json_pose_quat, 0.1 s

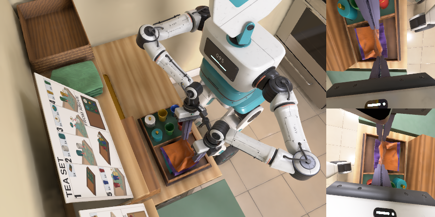R 383 120 98, 28 29 -91, 95 -24 21, 3. L 403 236 94, 24 -4 -97, -96 17 -24, 3. Base. Camera 765 457 1230, -29 -40 -87, -83 55 3
{"right": {"position": [0.383, 0.120, 0.098], "rotation": [0.026, -0.761, -0.615, -0.206], "gripper": 0.003}, "left": {"position": [0.403, 0.236, 0.094], "rotation": [0.078, -0.639, 0.760, -0.092], "gripper": 0.003}, "base": [0.000, 0.000, 0.000]}

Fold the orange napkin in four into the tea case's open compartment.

{"right": {"position": [0.374, 0.122, 0.089], "rotation": [0.017, -0.761, -0.612, -0.212]}, "left": {"position": [0.395, 0.237, 0.085], "rotation": [0.083, -0.639, 0.759, -0.100], "gripper": 0.005}}
